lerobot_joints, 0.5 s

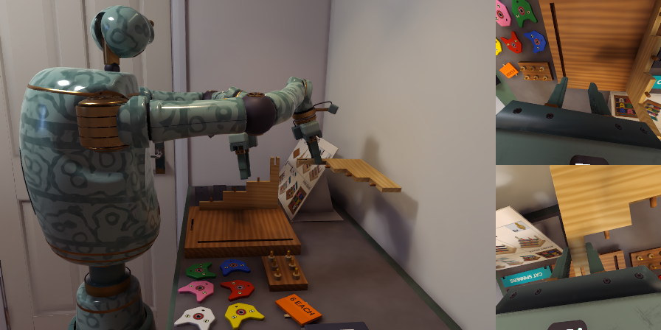R joints 97 4 -83 59 105 -107 99, 617 -21 249, 33 -3 -94, -17 -99 -3, 29. L joints 92 18 -84 110 116 -103 99, 399 -13 209, 10 -18 -98, 42 90 -13, 40. Torso joints 393. Base. Camera 132 -1051 504, 25 94 -24, 97 -25 2
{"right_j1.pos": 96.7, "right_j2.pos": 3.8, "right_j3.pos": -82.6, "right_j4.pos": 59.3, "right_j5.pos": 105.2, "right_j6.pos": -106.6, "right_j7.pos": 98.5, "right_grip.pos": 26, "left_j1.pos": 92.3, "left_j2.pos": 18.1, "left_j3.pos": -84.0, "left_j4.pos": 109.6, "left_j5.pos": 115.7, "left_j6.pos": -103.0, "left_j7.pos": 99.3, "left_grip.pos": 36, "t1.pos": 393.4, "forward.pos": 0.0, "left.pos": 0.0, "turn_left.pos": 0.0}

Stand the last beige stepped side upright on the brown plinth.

{"right_j1.pos": 96.7, "right_j2.pos": 20.6, "right_j3.pos": -76.6, "right_j4.pos": 76.3, "right_j5.pos": 117.8, "right_j6.pos": -101.8, "right_j7.pos": 122.8, "right_grip.pos": 0, "left_j1.pos": 92.0, "left_j2.pos": 3.6, "left_j3.pos": -83.2, "left_j4.pos": 96.8, "left_j5.pos": 112.4, "left_j6.pos": -101.7, "left_j7.pos": 97.9, "left_grip.pos": 36, "t1.pos": 393.1, "forward.pos": 0.0, "left.pos": 0.0, "turn_left.pos": 0.0}
